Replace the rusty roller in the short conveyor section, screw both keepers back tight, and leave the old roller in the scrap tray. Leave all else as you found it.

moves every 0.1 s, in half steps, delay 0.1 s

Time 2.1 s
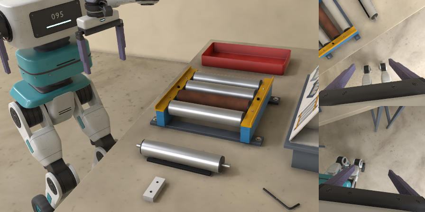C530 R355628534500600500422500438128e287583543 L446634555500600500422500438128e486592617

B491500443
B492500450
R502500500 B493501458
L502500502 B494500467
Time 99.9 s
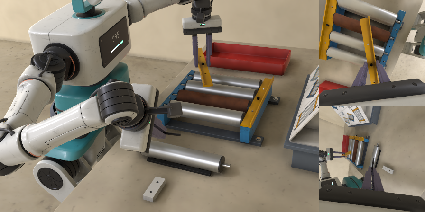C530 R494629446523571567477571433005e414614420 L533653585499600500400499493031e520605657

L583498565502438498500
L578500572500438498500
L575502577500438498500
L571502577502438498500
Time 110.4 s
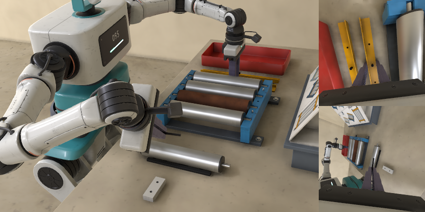C530 R494629446523571567477571433005e413614420 L563685603500600501457500410031e516616662

hold
L498496500
L498490500
L500472500e500486502
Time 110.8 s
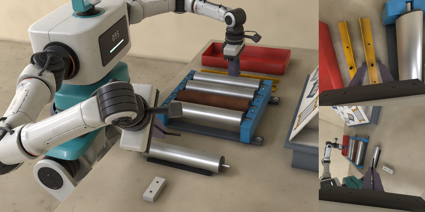C530 R494629446523571567477571433005e413614420 L563685603500600501457500410044e516616662

L500450500e500480502
L500428500500500500519e502478500
L500412500e506472497
L497410490
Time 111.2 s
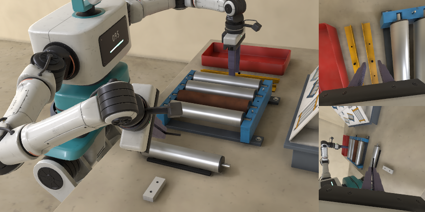C530 R494629446523571567477571433005e413614420 L563672603500600500457500410044e516612662

L489420473
L477440452
L466464429
L461482414
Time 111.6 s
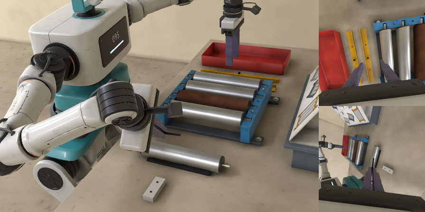C530 R494629446523571567478571433005e414614420 L560657598500600500457500410064e519607658

L456488404e534488446
L455490402e534484440
L455492402
L455492402
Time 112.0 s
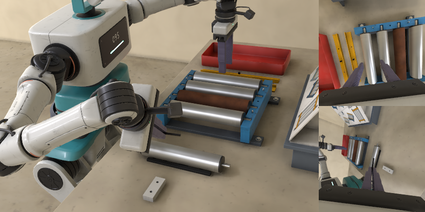C530 R494629446523571567477571433005e414615420 L550654578500600501457501410063e526604646

L453492400
L456498406
L461508416
L471526437
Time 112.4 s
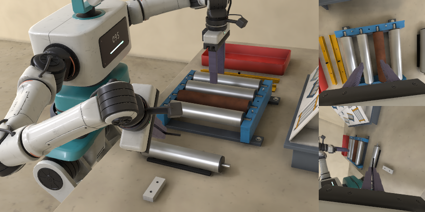C530 R494629446523571567477570433005e414615420 L539653554500600501457501410063e533602629

L482544460e507514469
L492556479e503522492
L497558492e501524506
L500554500
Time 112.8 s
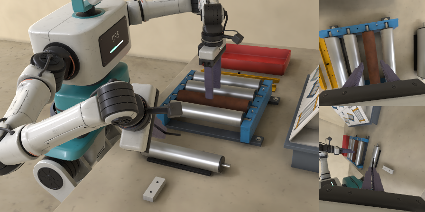C530 R494629446523571567477571433005e414614420 L536663546500600501457501410063e534605620

L500542500
L500530500
L500520500
L500510500
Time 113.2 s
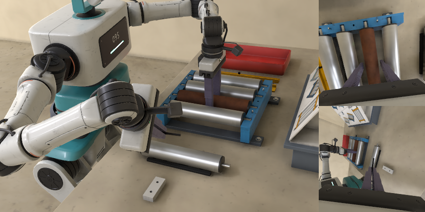C530 R494629446523571567477571433005e414615420 L535670546500600501457501410063e534610621

L500504502
hold
L500500500
L500500500500500500460
L500498500500500500460
L500500500500500500460
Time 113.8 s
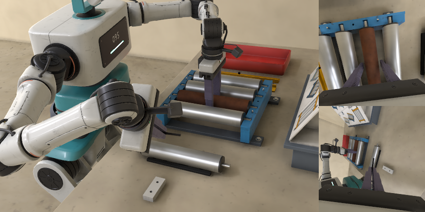C530 R494629446523571567477571433005e414615420 L536672546500600500457500410063e534610621

hold
L500500500500500500460
L500500500500500500490
L500498500500500500490
L500496500500500500490
L500486500
L500470500
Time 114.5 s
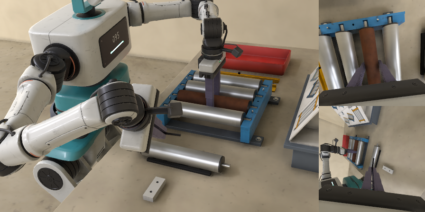C530 R494629446523571567477571433005e414615420 L536672546500600500457500410049e534610621

L502454498
L502438498
L500440500
L498454500
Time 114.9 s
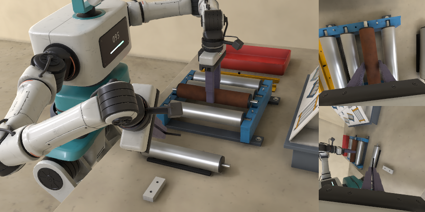C530 R494629446523571567477571433005e414615420 L536664546500600501457500410049e534607620

L498472500
hold
hold
hold
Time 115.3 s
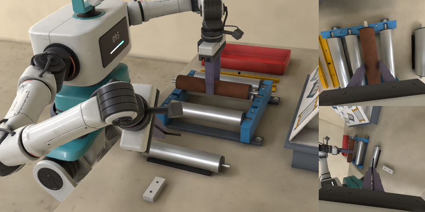C530 R494629446523571567477571433005e414615420 L536658547500600500457500410049e534604620

L503488508
L508478519
L518470540
L529470561
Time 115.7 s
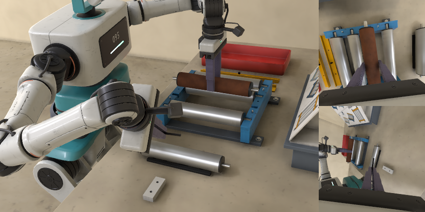C530 R494629446523571567477571433005e414615420 L537655549500600500457500410049e534603622

L537478583e482492572
L540490594e475500583
L543496600e471508582
L543498602e466508578
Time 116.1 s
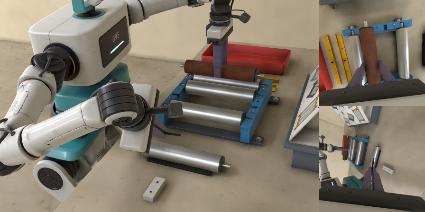C530 R494629446523571567477571433005e414615420 L545652568500600500456500410049e530603637

L543498602e463508572
L543498602e463506564
L545498600e462504558
L545498600e465502548
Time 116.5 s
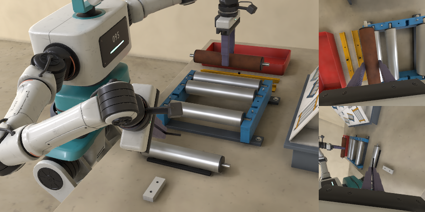C530 R494629446523571567477571433005e414615420 L554653587500600500456500410049e523605653

L545500600e466502542
L545498600
L545496600
L543498602
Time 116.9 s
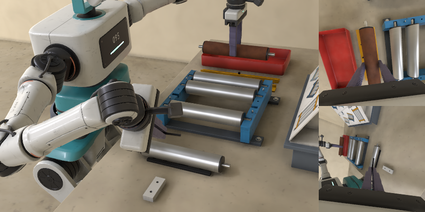C530 R494629446523571567477571433005e414615420 L566654612500600500456500410049e515606663

L543500602
L543498600
L543498598
L542504592e496496502
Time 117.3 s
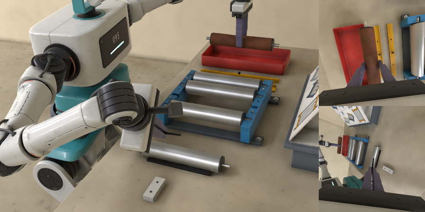C530 R494629446523571567477571433005e414615420 L575655634500600500456500410049e511607667

L534518577e500496500
L526530558
L515536531
L507532509
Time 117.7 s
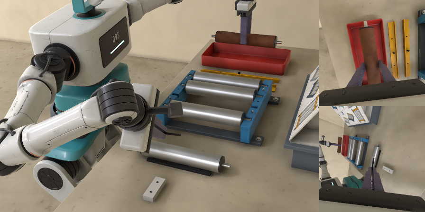C530 R494629446523571567477571433005e414615420 L582659649500600500457500410049e511607667

L502516500
hold
hold
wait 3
L498492496
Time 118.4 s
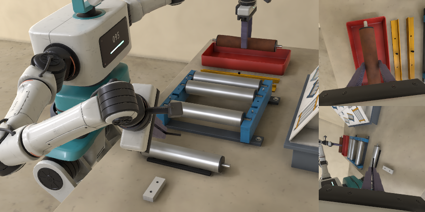C530 R494629446523571567477571433005e414615420 L583664650500600500457500410049e511608668

hold
hold
L500494500
hold
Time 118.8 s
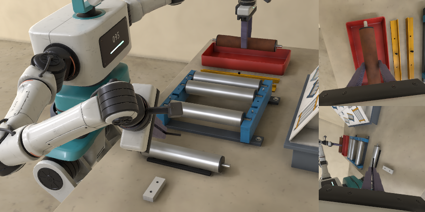C530 R494629446523571567477571433005e414615420 L583664650500600500457500410049e511608668

L500498500
L500506500
L498520500
L498536498
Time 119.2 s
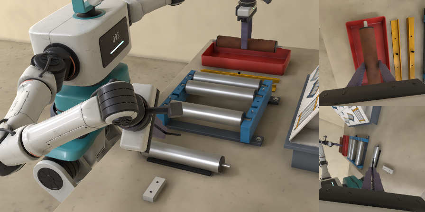C530 R494629446523571567477571433005e414615420 L583665650500600500457500410049e511609668

L498544498
L500544500
L500534500
L500524500
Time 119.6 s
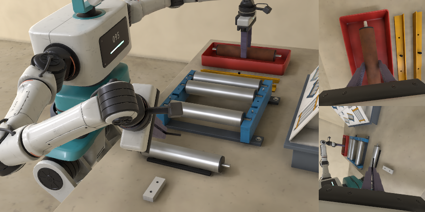C530 R494629446523571567477571433005e414615420 L583676650500600500457500410049e510611668

L498514498
L500506500
L500500500
hold
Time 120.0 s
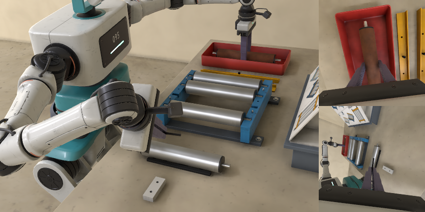C530 R494629446523571567477571433005e414615420 L583680650500600500457500410049e510613668

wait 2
L498498500500500500516
hold
L498498500
hold
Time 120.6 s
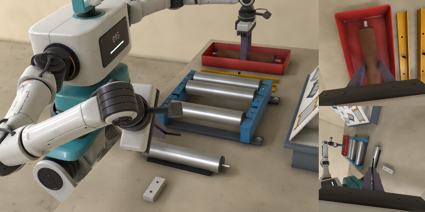C530 R494629446523571567477571433005e414615420 L583680650500600500457500410055e510613668

hold
L500502500
L500494500
L500480500
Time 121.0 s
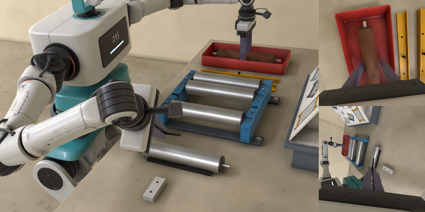C530 R494629446523571567477571433005e414615420 L583680650500600500457500410065e510613668

L500456500500500500504
L500430500
L498412496
L493408487e505470493
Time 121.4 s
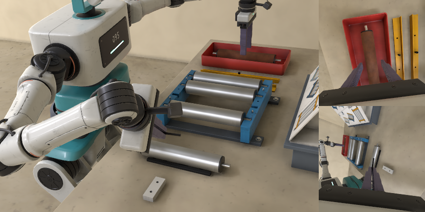C530 R494629446523571567477571433005e414615420 L583668650500600500457500410069e510611668

L483424470500500502500
L470450445498500502500
L459474422496500502500
L450490409496500502500
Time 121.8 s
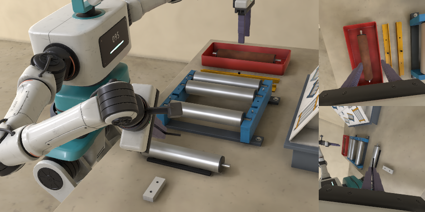C530 R494629446523571567477571433005e414615420 L578654641500600499457499410069e511606668

L445498401494500503500
L445502399494500505500
L447500397494500505500e511494489
L447500397494500503500
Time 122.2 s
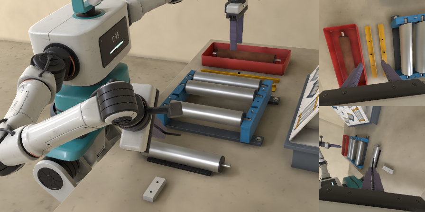C530 R494629446523571567477571433005e414615420 L568653623499600497457497410069e511607668

L445500397492500503500
L445500397492500505500
L445500397494500505500
L447500397494500503500
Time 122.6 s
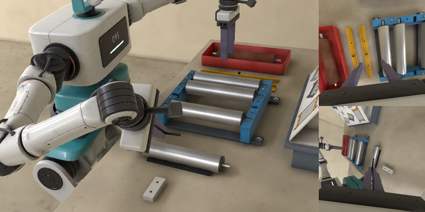C530 R494629446523571567477571433005e414615420 L556653601497600493457493410069e515606663

L447500397494502503500
L445500399494502505500e535494452
L445500399494500505500e535492448
L447498399494500503500e534490442
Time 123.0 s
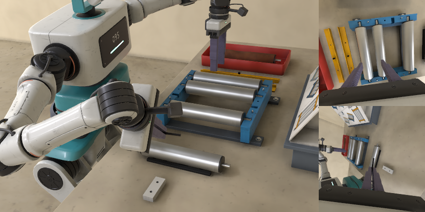C530 R494629446523571567477570433005e414615420 L543653578495599491457489411069e522605653

L447498399492500503500
L447498399
L447498399494500503500
L447500399494500503500
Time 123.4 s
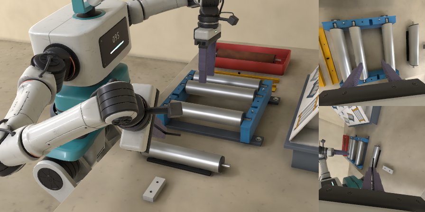C530 R494629446523571567477571433005e414615420 L530652554493599487457485411069e530604638

L447500399494500503500
L445500401494500503500e515492412
L445498401492500503500e507486413
L447498399
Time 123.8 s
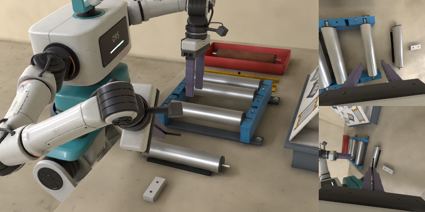C530 R494629446523571567477571433005e414615420 L519653535491598484458482411069e534602618

L447498399494500501500
L447498399492500501500
L450502407492502503500
L457510416494502503500
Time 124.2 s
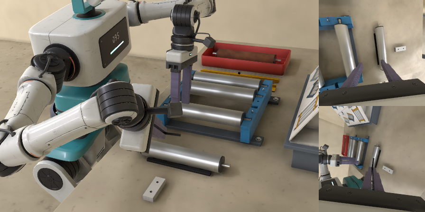C530 R494629446523571567477571433005e414615420 L507652513490598480458478412069e533600597

L467516435
L480520460496500500500
L492516481
L497508494
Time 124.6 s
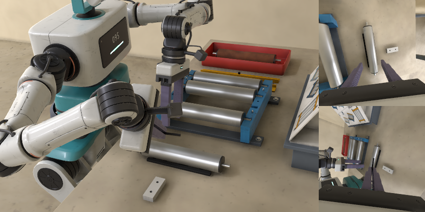C530 R494629446523571567478571433005e414615420 L499656498489597478458475413069e530602584

L500502498498500500500
hold
hold
hold
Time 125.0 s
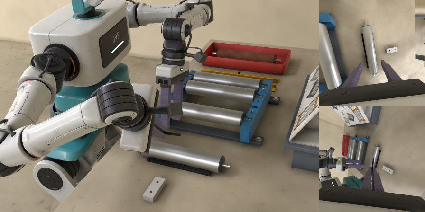C530 R494629446523571567477571433005e414615420 L499656498489597477458474413069e530603584

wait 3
L500500502
hold
L500502502
hold
hold
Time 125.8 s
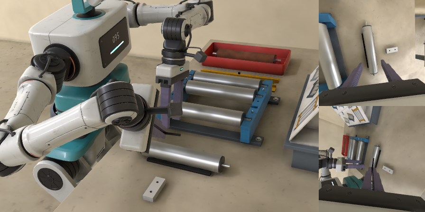C530 R494629446523571567477571433005e414615420 L499656498489597477458474413069e530603584

hold
L504506498
L509516491
L518530484
L524542477
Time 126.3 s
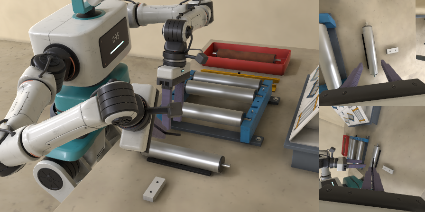C530 R494629446523571567477571433005e414615420 L500658497489597477458474413069e530604584

L525550473e497522488
L522554476e497524486
L512554479e495524488
L504554483
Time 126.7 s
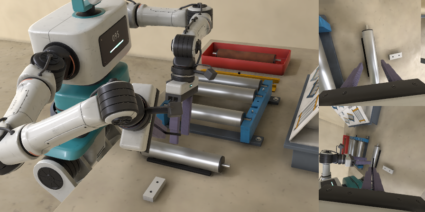C530 R494629446523571567477571433005e414614420 L505668492488597477458474413069e529609581

L500544486
L497536490
L497524494
L498514498
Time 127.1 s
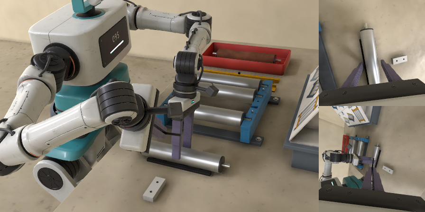C530 R494629446523571567477571433005e414615420 L505679489488597477458474413069e528614578

L500506498
hold
hold
L498500500500498500460
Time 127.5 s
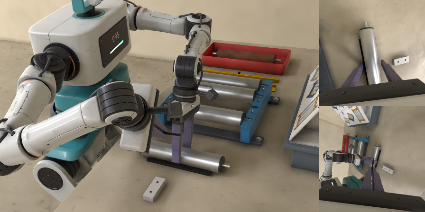C530 R494629446523571567478571433005e414615420 L505681488489597477458474413069e527615578

L498500500500498500460
L500500500500500500460
hold
L500500500500500500460
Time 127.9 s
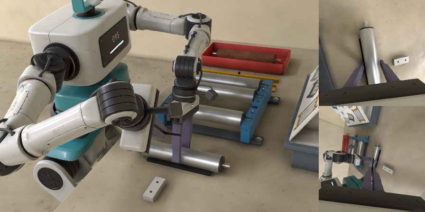C530 R494629446523571567477571433005e414615420 L505681489489597477458474413062e527615578

L500500502500500500490
L500498502500500500490
L500496502500500500490
L500490502
L500474502
L502454500
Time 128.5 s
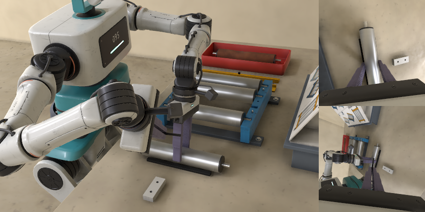C530 R494629446523571567477571433005e414615420 L505680489489597477458475413049e527615578

L500438498
L500430500
L500440500
L500458500e500478502
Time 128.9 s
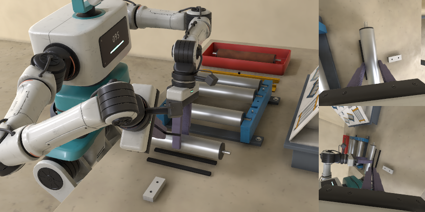C530 R494629446523571567477571433005e414615420 L505668489489597477458474413049e528610578

L498480500e500486502
L500490500e500494500
Le500496500
hold
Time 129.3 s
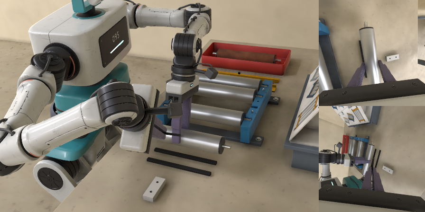C530 R494629446523571567477571433005e414614420 L505664489489597477458474413049e527607577

hold
L500482500
L500466502
L505448513
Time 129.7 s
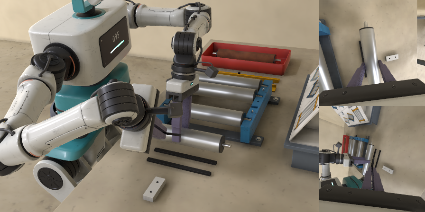C530 R494629446523571567477571433005e414614420 L505662489489597477458474413049e527606577

L515442531504500498500
L530454557508500495500
L541474580510500495500e518476552
L550488595512500495500e522486572
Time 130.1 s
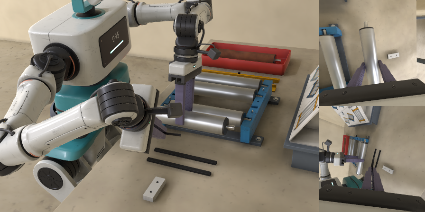C530 R494629446523571567478571433005e414614420 L510653498491598481457479412049e529601582

L553494603513500495500e518488573
L554496607515500494500
L554496609515500494500
L554496607515500494500
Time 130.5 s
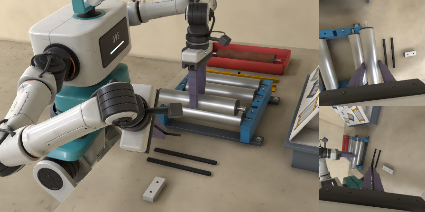C530 R494629446523571567477571433005e414615420 L521652520496599490456489411049e533598598

L553498605513500495500
L548508593512500495500e500498572
L541520578508498497500
L526534552
